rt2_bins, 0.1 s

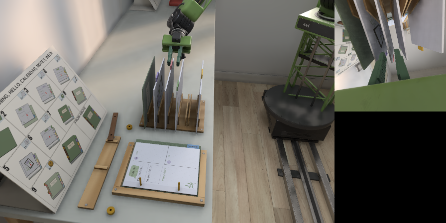R 1154 -91 157, 72 65 -26, -67 74 0, 22. Base. Camera 1727 563 659, -49 -59 -64, -77 64 1

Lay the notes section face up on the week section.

0 131 130 127 129 128 128 255 128 128 128
